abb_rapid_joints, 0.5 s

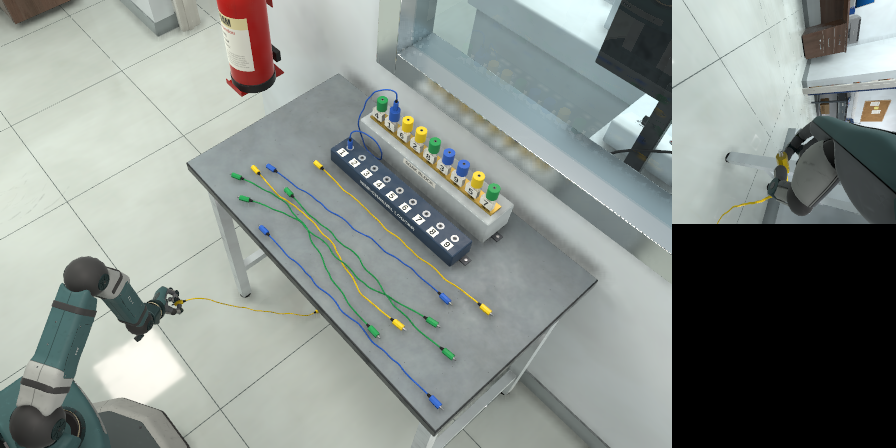R joints -31 59 118 -49 -52, 520 254 362, 58 -21 -79, 34 94 0, 3, tips 18 34 106, 19 59 108, 7 45 63. Torso joints 262. Base. Camera 303 -765 2125, 37 43 -82, 74 -67 -1
MoveAbsJ [-30.8,59.1,118.3,-48.6,-52.4], vmax, fine, tool0;
g_MoveTo 2.9;
Set_thumb [18.3,33.7,106.0];
Set_index [18.7,58.6,107.7];
Set_middle [6.5,44.6,62.5];
Set_torso [262.3];
Set_base [0.0,0.0,0.0];

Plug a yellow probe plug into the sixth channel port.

MoveAbsJ [-30.8,59.7,117.9,-48.8,-52.4], vmax, fine, tool0;
g_MoveTo 0.0;
Set_thumb [18.3,36.7,104.0];
Set_index [19.3,54.6,105.6];
Set_middle [6.6,44.7,63.3];
Set_torso [310.9];
